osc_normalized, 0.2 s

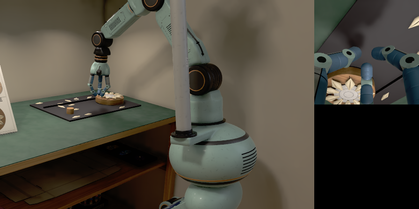R 494 44 88, 1 1 -100, 97 23 1, 18, tips 0 -17 147, 14 8 146, -15 9 146. Base. Camera -804 1252 518, 60 -76 -25, -77 -63 9

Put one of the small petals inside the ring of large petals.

[0.068, 0.157, -0.004, 0.095, 0.057, -0.490, 0.75, 0.000, 0.000, 0.000, 0.000, 0.000, 0.000, 0.000, 0.000, 0.000, 0.000, 0.000, 0.000]
